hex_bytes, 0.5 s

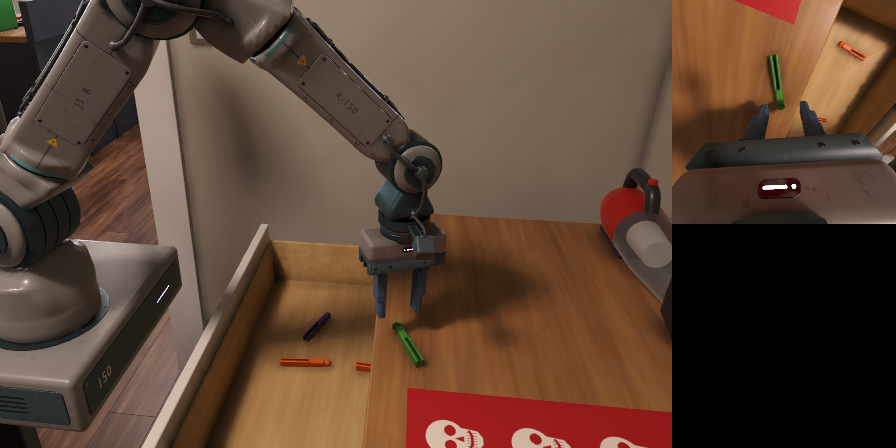R 92 484 679, 0 100 0, -96 0 -26, 44. Camera 1404, 0 46 89, 100 0 0

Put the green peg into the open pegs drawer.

8737D58667FD8027E998E
